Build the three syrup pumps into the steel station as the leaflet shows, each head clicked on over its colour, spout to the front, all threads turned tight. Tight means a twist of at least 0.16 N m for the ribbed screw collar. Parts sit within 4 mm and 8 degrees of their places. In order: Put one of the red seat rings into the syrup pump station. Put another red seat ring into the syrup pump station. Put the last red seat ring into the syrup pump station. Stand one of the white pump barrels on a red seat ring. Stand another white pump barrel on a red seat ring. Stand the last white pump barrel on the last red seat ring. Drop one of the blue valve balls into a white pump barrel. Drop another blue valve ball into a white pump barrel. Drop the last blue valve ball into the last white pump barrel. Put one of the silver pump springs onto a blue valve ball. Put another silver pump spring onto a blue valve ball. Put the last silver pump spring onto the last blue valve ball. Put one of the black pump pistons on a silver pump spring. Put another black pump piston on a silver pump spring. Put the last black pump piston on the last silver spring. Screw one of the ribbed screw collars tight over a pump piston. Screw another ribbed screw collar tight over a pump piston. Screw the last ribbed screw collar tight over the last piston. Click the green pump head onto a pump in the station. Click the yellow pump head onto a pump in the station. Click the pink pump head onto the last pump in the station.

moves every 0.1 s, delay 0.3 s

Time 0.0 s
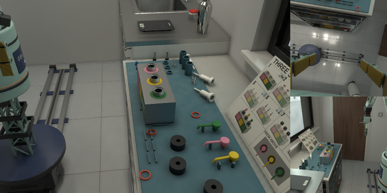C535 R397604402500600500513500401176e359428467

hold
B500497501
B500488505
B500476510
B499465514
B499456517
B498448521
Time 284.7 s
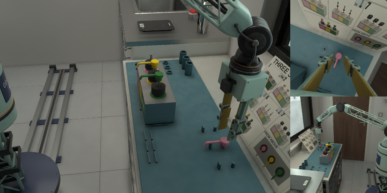C535 R571652418499600500534500406046e472510442

hold
R501511500500500501500
R501521500500499501500
R501526500500499501500
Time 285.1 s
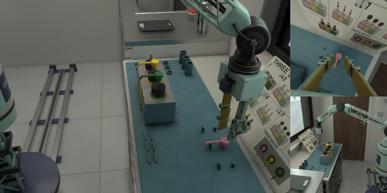C535 R571652418499600500534500406046e471509442

R499520500
R500514500
R500510500
hold
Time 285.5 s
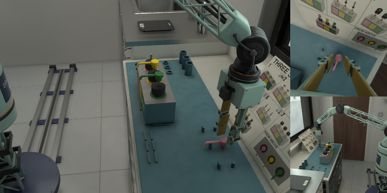C535 R571661418498600500535501406046e474517442

hold
hold
R500500500500500500460
R500501500500500500460
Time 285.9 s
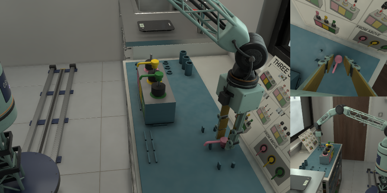C535 R571664418498600500535500406046e474518442

R500500500500500500460
R500500500500500500460
R500500500500500500466
hold
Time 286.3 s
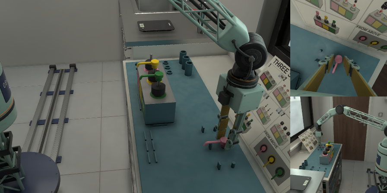C535 R571664418498600500535500406033e474518442

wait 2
R500486500
R500472502
R498460511
R497459522
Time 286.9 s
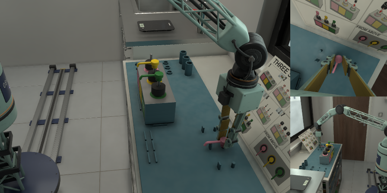C535 R571663418498600500535500406032e474516442

R493461533
R490465540
R486470542
R484472543
